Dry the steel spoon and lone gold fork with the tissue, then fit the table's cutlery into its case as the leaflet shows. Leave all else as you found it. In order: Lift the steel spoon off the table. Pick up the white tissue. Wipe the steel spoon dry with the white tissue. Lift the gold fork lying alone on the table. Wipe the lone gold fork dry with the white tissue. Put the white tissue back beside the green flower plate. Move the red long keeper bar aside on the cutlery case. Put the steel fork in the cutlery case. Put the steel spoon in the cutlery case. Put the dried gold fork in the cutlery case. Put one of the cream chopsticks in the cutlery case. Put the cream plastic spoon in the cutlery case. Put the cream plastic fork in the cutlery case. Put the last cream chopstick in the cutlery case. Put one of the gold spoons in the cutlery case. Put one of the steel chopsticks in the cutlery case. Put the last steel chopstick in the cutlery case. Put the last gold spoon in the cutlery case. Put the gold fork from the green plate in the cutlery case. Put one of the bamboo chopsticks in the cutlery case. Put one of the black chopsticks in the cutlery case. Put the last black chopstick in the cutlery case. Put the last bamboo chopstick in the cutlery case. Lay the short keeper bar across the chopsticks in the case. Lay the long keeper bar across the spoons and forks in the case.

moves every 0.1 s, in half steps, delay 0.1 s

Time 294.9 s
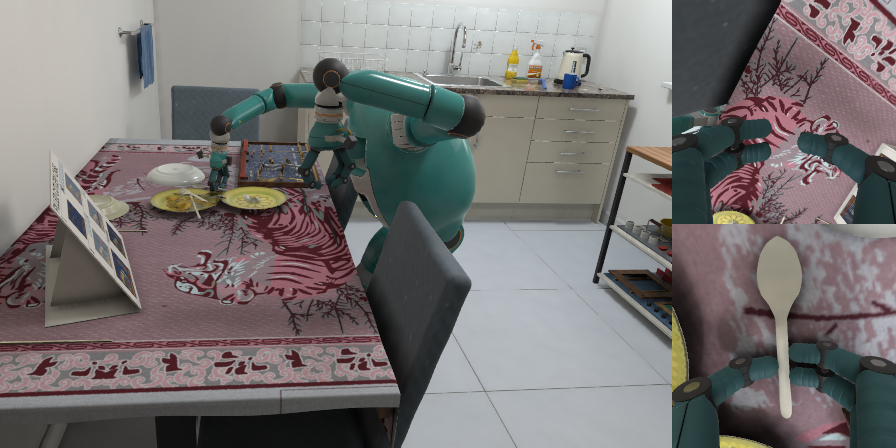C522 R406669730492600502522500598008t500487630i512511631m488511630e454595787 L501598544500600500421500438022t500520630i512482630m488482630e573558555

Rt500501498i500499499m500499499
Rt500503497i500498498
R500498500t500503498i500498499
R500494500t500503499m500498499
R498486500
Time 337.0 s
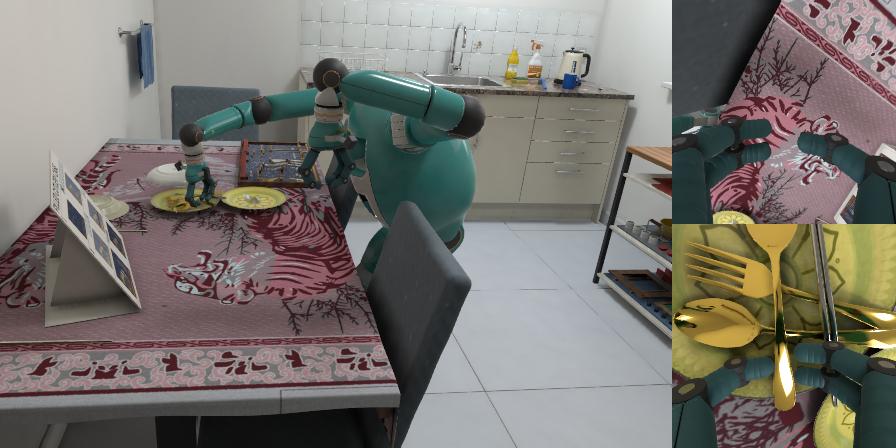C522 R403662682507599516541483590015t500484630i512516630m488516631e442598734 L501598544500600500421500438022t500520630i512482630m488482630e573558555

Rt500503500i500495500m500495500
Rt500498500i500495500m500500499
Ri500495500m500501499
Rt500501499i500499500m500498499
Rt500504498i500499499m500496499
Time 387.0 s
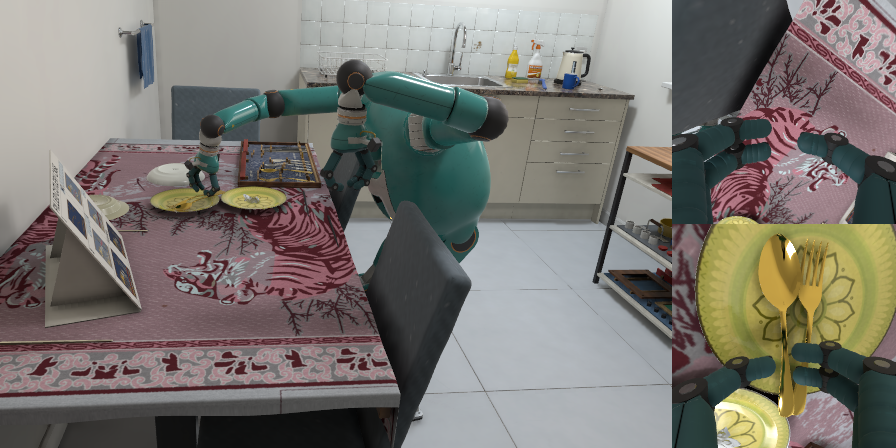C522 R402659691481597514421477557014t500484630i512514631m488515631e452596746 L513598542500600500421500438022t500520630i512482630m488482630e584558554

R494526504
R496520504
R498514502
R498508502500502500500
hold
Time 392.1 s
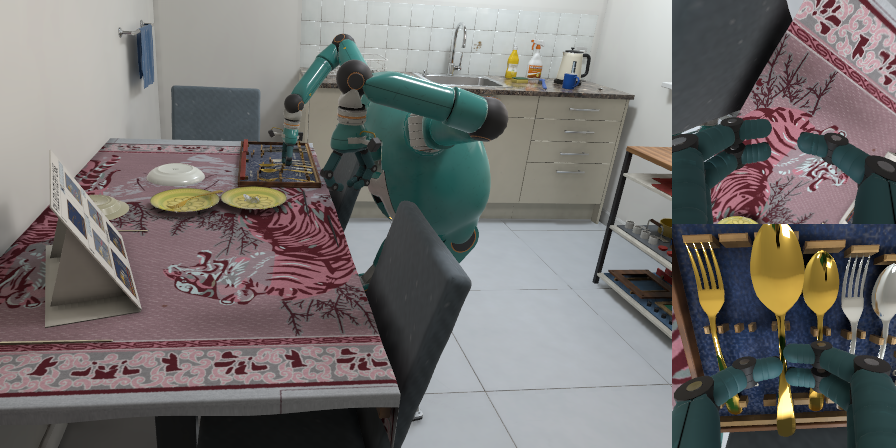C522 R464657774491600504486495599001t500490628i512508630m488508630e510551812 L513598542500600500421500438022t500520630i512482630m488482630e584558554

R500530496512502501500
R502528498506500502500
R504522500504500502500
R504516500
R502510500500500500500
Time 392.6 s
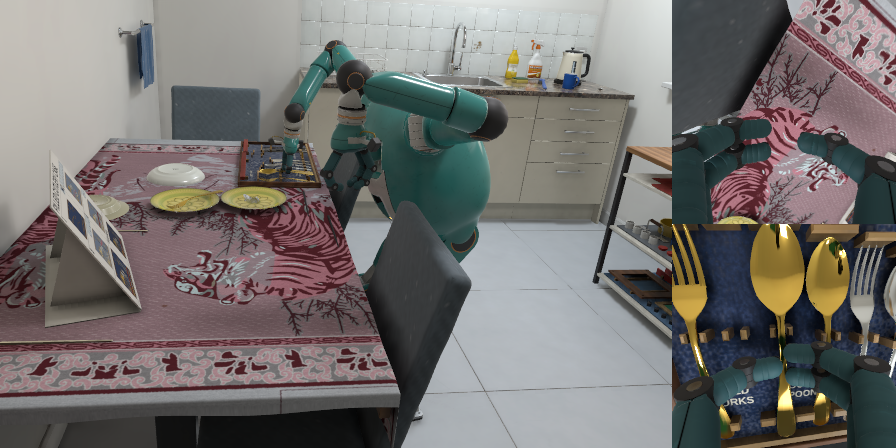C522 R465664774490599511487488598001t500490628i512508630m488508630e504557812 L513598542500600500421500438022t500520630i512482630m488482630e584558554

Rt500501500i500498499
Ri500499500m500499500
Rt500499500i500501500m500501500
Rt500498500i500503500m500503500
Rt500496500i500504500m500504500
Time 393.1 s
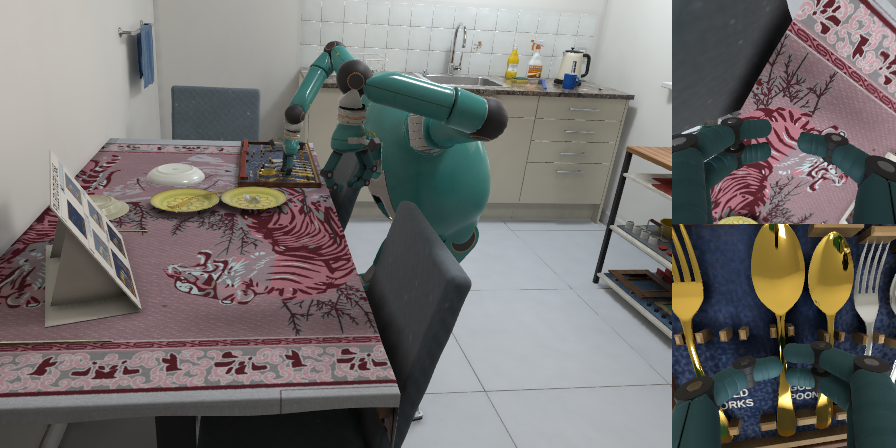C522 R465664774491599510487489598002t500490629i512508630m488509630e504557812 L513598542500600500421500438022t500520630i512482630m488482630e584558554

Rt500496500i500506500m500505500
hold
Rt500498500
hold
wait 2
R500496500
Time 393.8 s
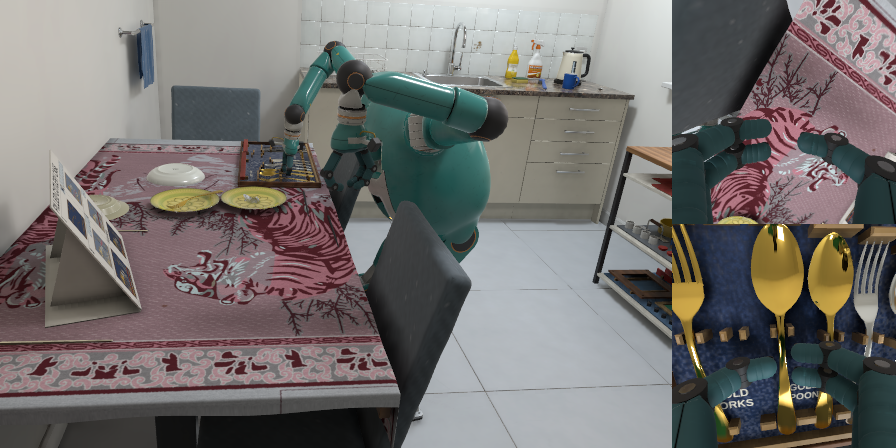C522 R465664774491599510487489598012t500485629i512514630m488514630e504557812 L513598542500600500421500438022t500520630i512482630m488482630e584558554

R500492500
hold
hold
hold
R496478498
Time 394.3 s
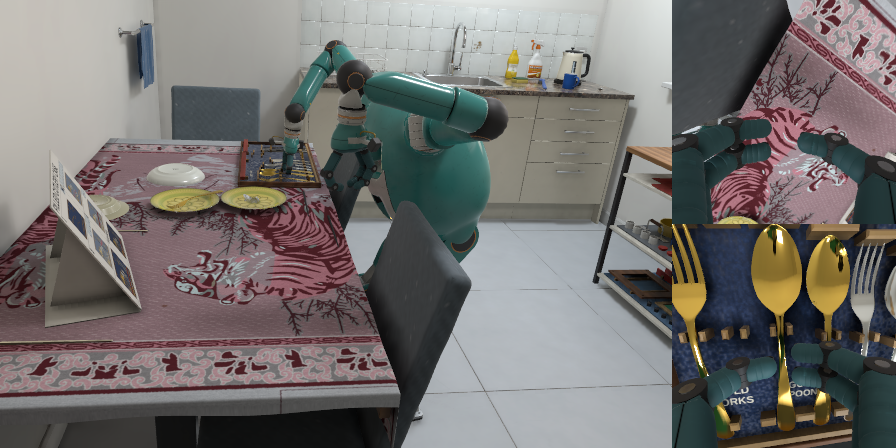C522 R465663774491599510487489598012t500485629i512514630m488514630e505556812 L513598542500600500421500438022t500520630i512482630m488482630e584558554

R487454493
R464440466500492498500
R440438434500484496500t500497500i500502500m500503500
R424450415500480494500
R420464407500480494500
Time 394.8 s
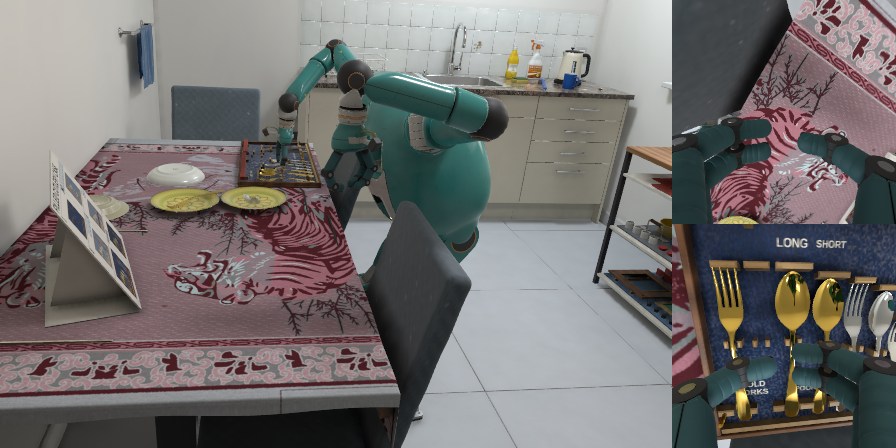C522 R456650765492599509479489597014t500484629i512515630m488515630e499561811 L513598542500600500421500438022t500520630i512482630m488482630e584558554

R419480403500478496500t500499501e399580463
R419490401500476496500e398574447
R417498401500474496500e401568430
R417502401500474494500
R417502403500476496500
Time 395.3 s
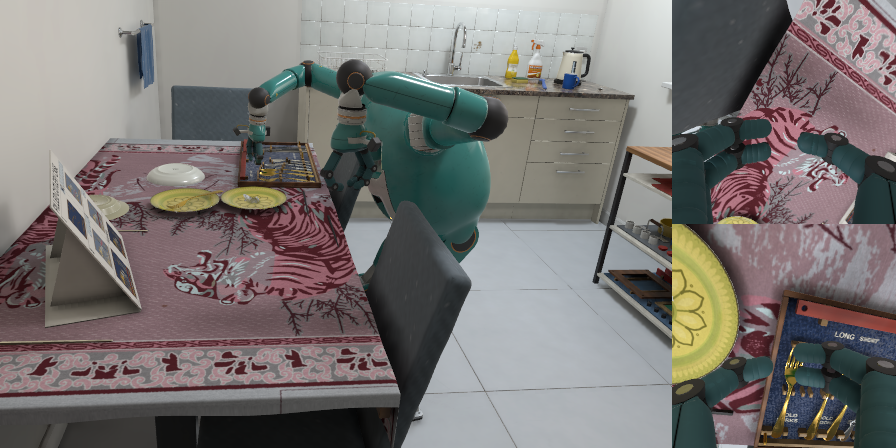C522 R434646739495600508457491590018t500482630i512516630m488517630e472580795 L513598542500600500421500438022t500520630i512482630m488482630e584558554

R417504401500476496500
R417510403500476496500
R417516401500476496500
R420526407500476498500
R424534413498476498500
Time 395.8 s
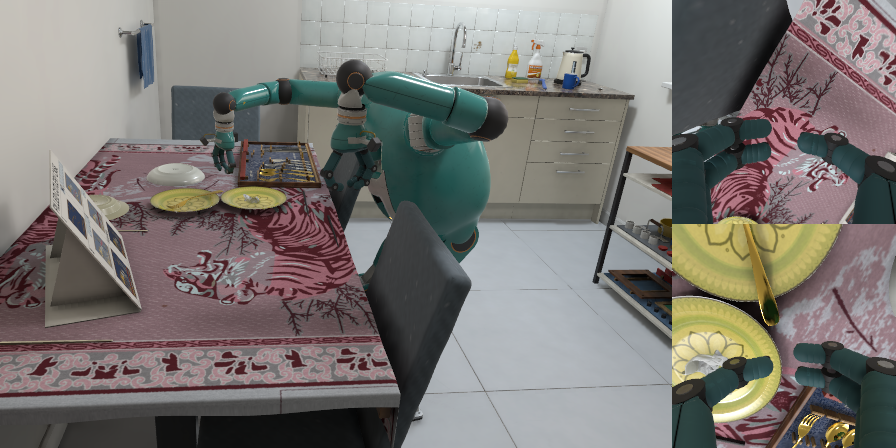C522 R411648712499600507437494578018t500482630i512516630m488517630e455591765 L513598542500600500421500438022t500520630i512482630m488482630e584558554

R435536428498480498500
R450534443500486500500
R465526462500490502500
R477518479
R487508493498498502500
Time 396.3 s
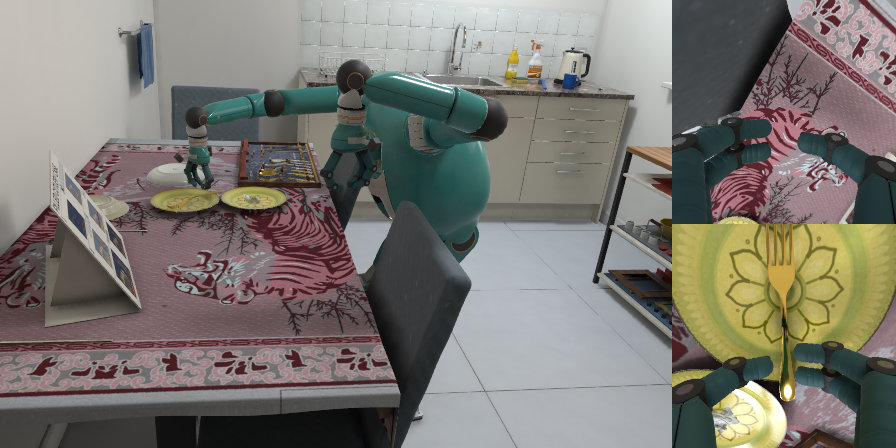C522 R397655696500600506427496568018t500482630i512516630m488517630e452595743 L513599542500600500421500438022t500520630i512482630m488482630e584558554

hold
hold
hold
R500514502498502498500
R500526504496502494500
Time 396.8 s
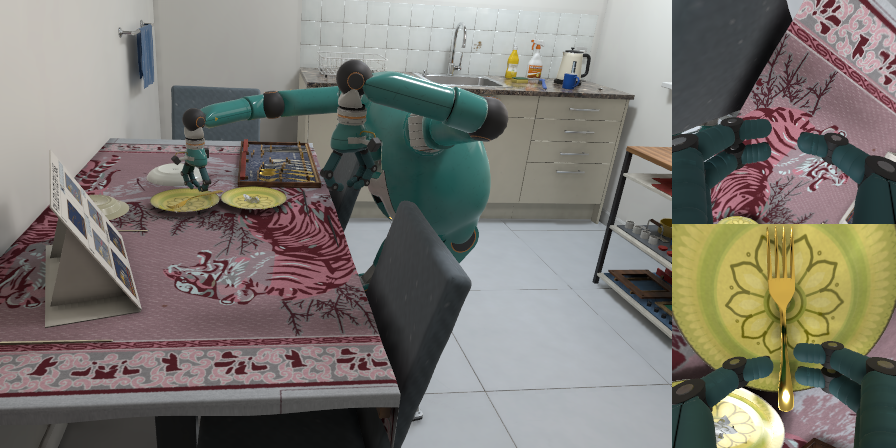C522 R397656696499600505426496568018t500482630i512516630m488517630e452595743 L513598542500600500421500438022t500520630i512482630m488482630e584558554

R502530504494502494500
R502524502494502496500
R500520502
R500514500500502498500
R500508500
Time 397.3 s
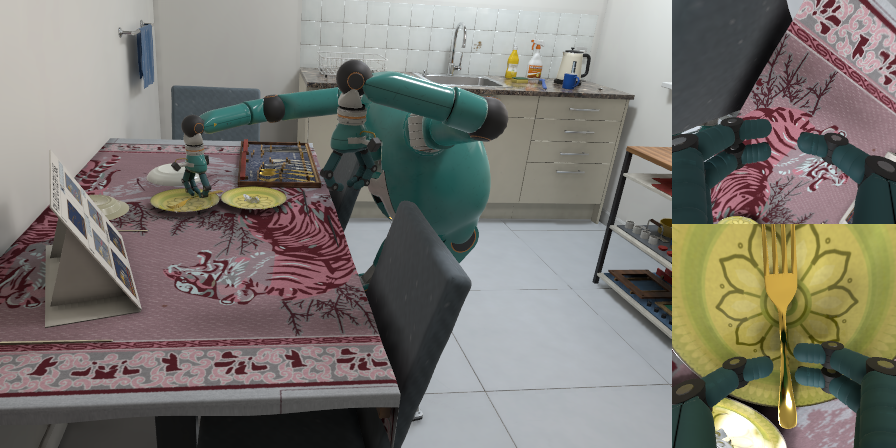C522 R397663696503600501428502569018t500482630i512516630m488517630e453599743 L513598542500600500421500438022t500520630i512482630m488482630e584558554

R500502500500500500500
hold
hold
hold
Rt500506500i500495500m500495500
hold
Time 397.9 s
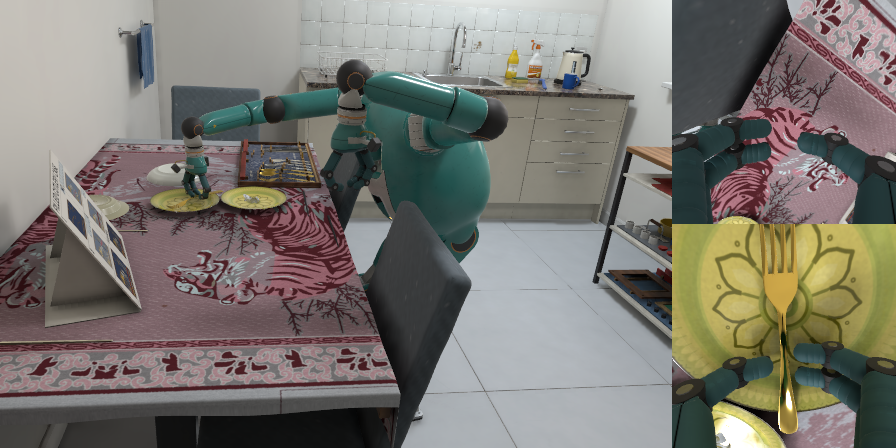C522 R397663696503600501428502569017t500482630i512516630m488517630e453599743 L513598542500600500421500438022t500520630i512482630m488482630e584558554

Ri500495500
Rt500504500i500495500m500495500
Rt500503500i500495500m500495500
Rt500503500i500495500
Rt500500499i500500499m500500499
Rt500502497i500499498m500499498
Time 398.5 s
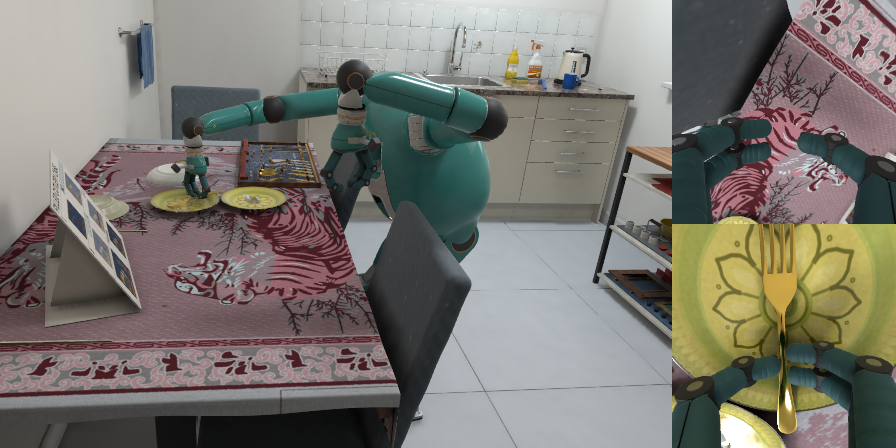C522 R397663696503600501428502569004t500489630i512509631m488510631e453599743 L513598542500600500421500438022t500520630i512482630m488482630e584558554

R500500500
R500496500t500503498i500497499m500498499
R500490500m500498500
R500484500m500498500
R500474500
R500466498m500498499
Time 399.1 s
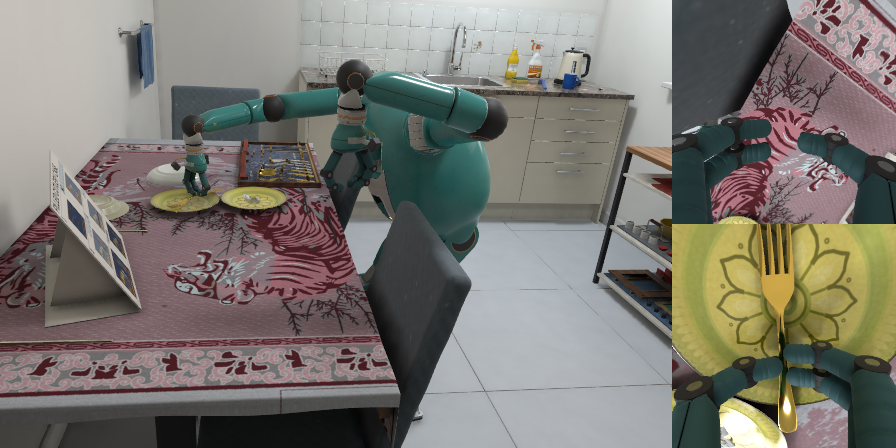C522 R397660696503600501428502569002t500490629i512508630m488509630e452597743 L513598542500600500421500438022t500520630i512482630m488482630e584558554

R500458498
R500454498
R498464500m500498499
R500484502
R500496500
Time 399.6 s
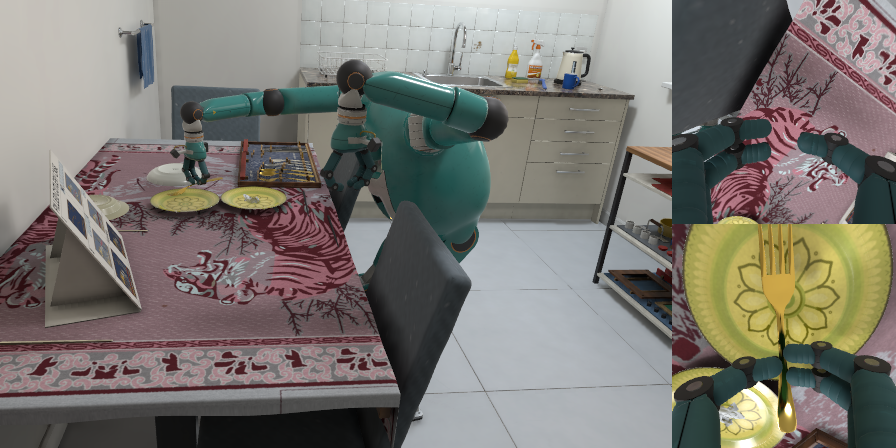C522 R397651696503600501428502569002t500490629i512508630m488509630e452593744 L513598542500600500421500438022t500520630i512482630m488482630e584558554

hold
hold
R513490513500504500500
R530480532500510502500
R554470555500516504500
R573466571500520502500
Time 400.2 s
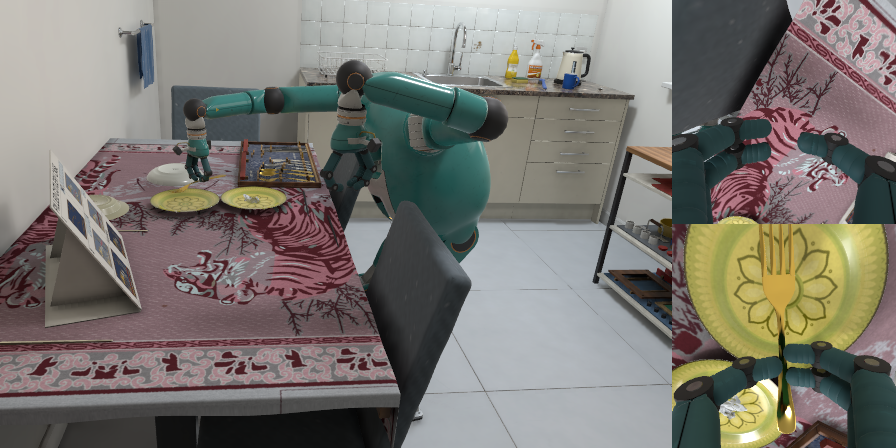C522 R400649699503600501430501572002t500490629i512508630m488509630e452592751 L513599542500600500421500438022t500520630i512482630m488482630e584558554

R584468583500524502500t500502500m500497498
R590474588498524502500
R592484592498526502500
R592492594500526502500
R592498592500526502500
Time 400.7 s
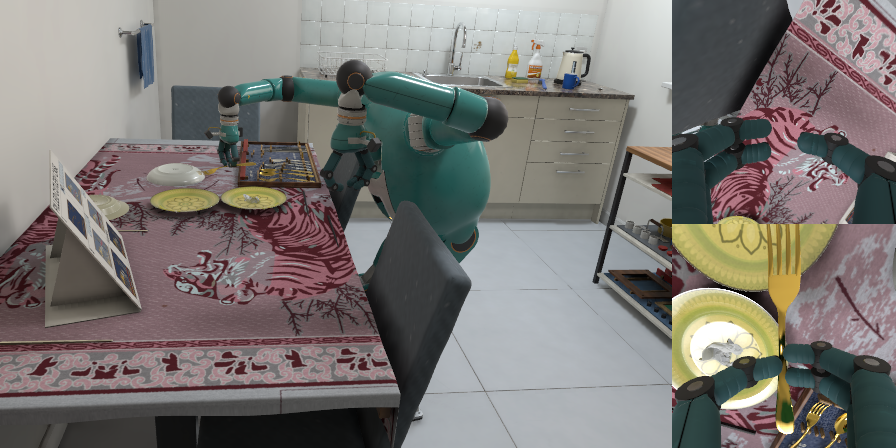C522 R422642721499600500447499585001t500490630i512508630m488508629e463586784 L513598542500600500421500438022t500520630i512482630m488482630e584558554

R590498592500526502500e586438593
R586504593498526502500
R584512591498526502500
R586528589500524502500
R584542585500522502500
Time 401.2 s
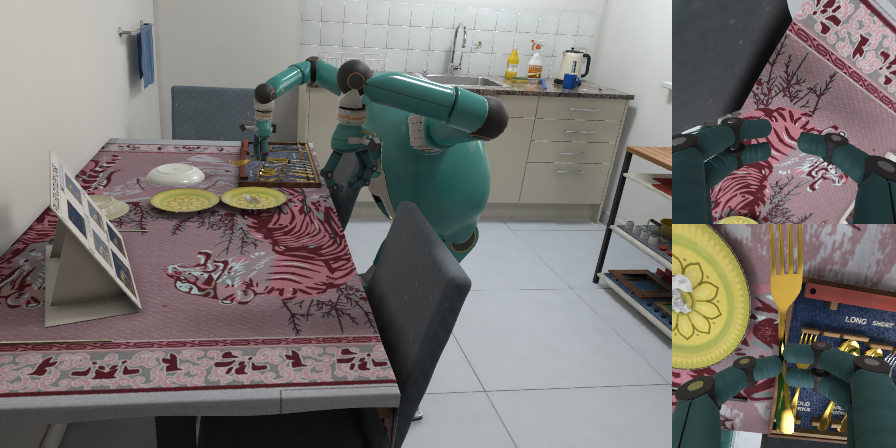C522 R448645748495600500471498596001t500490630i512507630m488508629e493565809 L513599542500600500421500438022t500520630i512482630m488482630e584558554

R575548571498520502500
R564546558498516502500
R549534543500510500500
R536522528500506500500
R521512515
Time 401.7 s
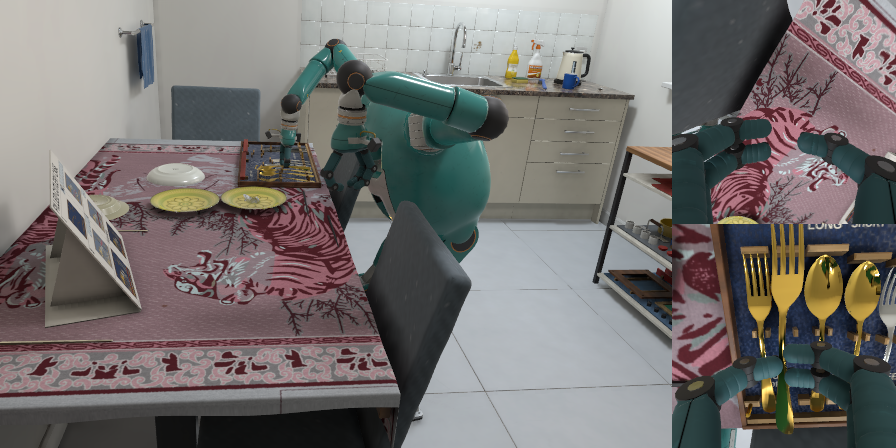C522 R465656764493600501486498599001t500490630i512507630m488508629e506553811 L513598542500600500421500438022t500520630i512482630m488482630e584558554

hold
hold
hold
R498506500492496499500
R498514502484494497500
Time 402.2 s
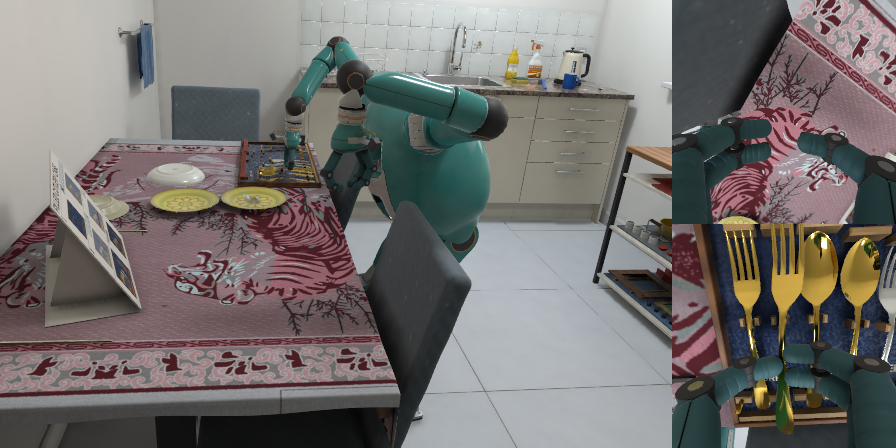C522 R467657765493600501487499599001t500490630i512507630m488508629e506553811 L513598542500600500421500438022t500520630i512482630m488482630e584558554

R498520504482494497500e510502503
R498522502484494499500
R500520500488496499500
R502518502
R504518500
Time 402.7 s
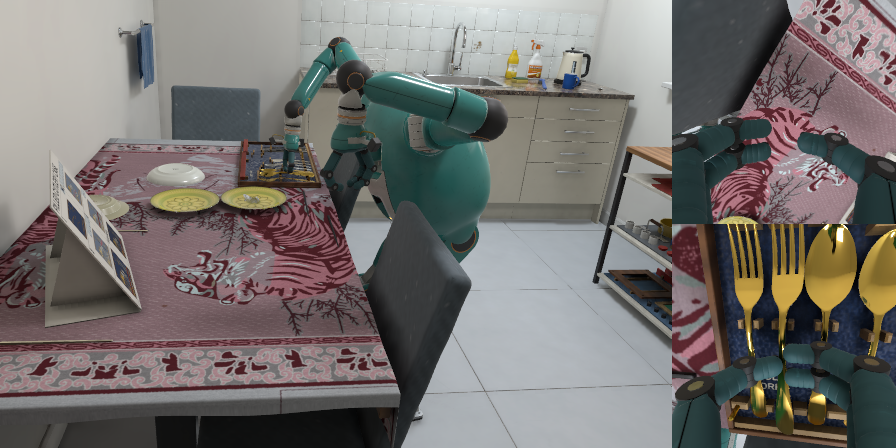C522 R467662765495599486482513598001t500490630i512507630m488508629e508553812 L513598542500600500421500438022t500520630i512482630m488482630e584558554

R502514500
hold
hold
Rt500501499m500499500
Rt500499500i500501500m500501500
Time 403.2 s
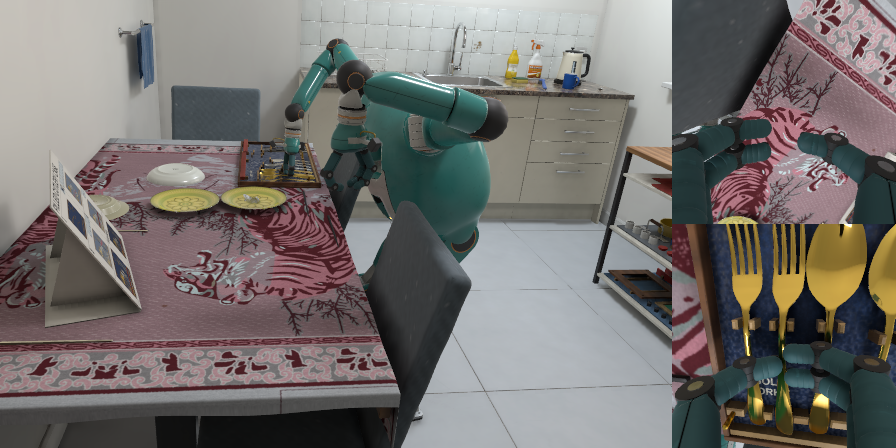C522 R467664765496599486482513597001t500490630i512507630m488508629e506555812 L513598542500600500421500438022t500520630i512482630m488482630e584558554

Rt500498500i500503500m500503500
R500502500t500496500i500504500m500504500
Rt500495500i500505500m500505500
R500500500t500494500i500507501m500506501
Ri500507501m500506502
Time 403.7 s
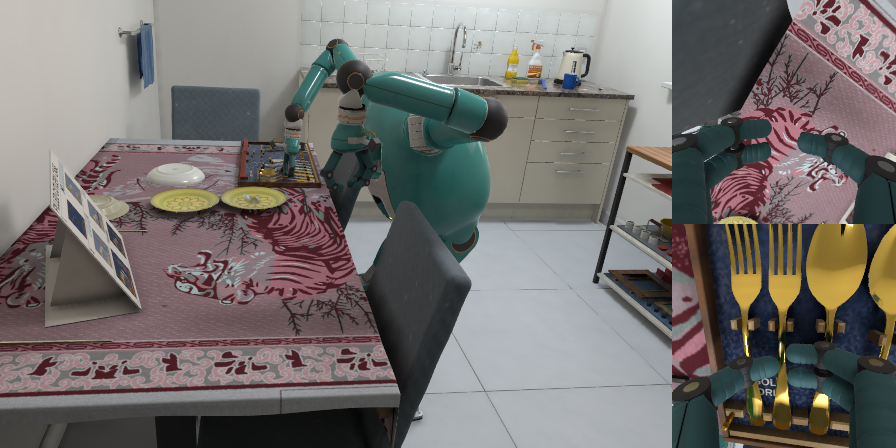C522 R467665765496599486482513597007t500486630i512510630m488511629e506555812 L513598542500600500421500438022t500520630i512482630m488482630e584558554

Ri500506501m500506502
Ri500505501m500505502
hold
R500498500m500503501
R500494500
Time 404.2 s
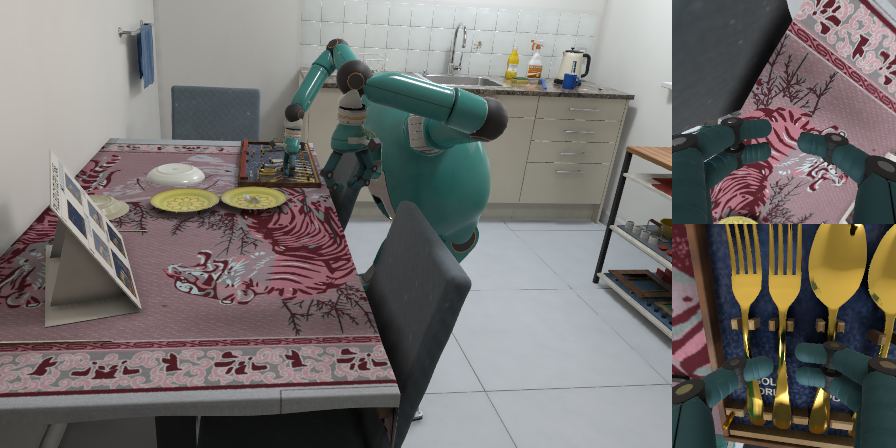C522 R467664765496599486482513597019t500482630i512518631m488518631e506555812 L513598542500600500421500438022t500520630i512482630m488482630e584558554

Ri500499500m500501500
Ri500498500m500498500
hold
hold
R500474500
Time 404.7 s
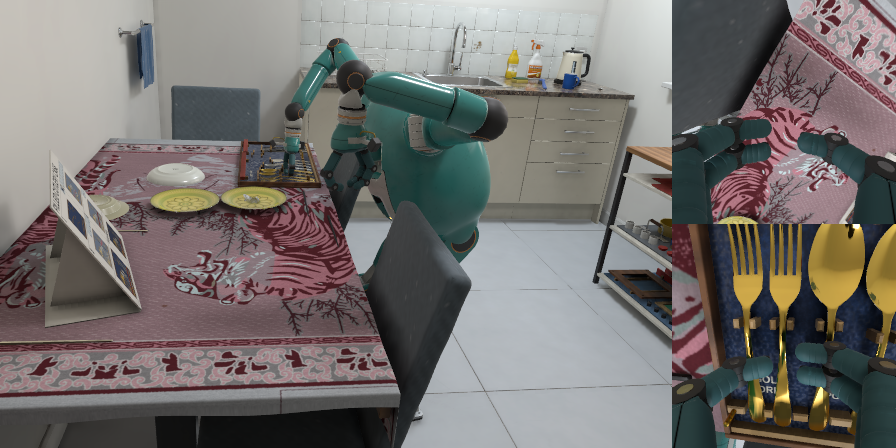C522 R467664765496599486482513597019t500482630i512517631m488518631e507554812 L513598542500600500421500438022t500520630i512482630m488482630e584558554

R496448500502504500500
R484438495504526498500
R469442490506552494500t500503500i500498500m500497500
R457454487507572491500t500502499i500498499m500498499
R451464483509582491500i500498500
